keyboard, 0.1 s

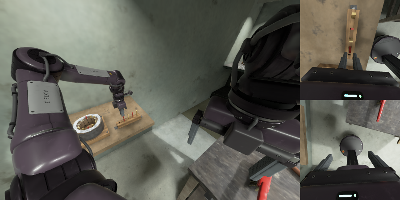R 152 223 114, 0 100 0, 79 0 -61, 110. L -199 489 530, 0 100 0, 56 0 -83, 16. Base. Camera 600, 0 57 82, 100 0 0

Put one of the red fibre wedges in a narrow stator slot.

L> f8
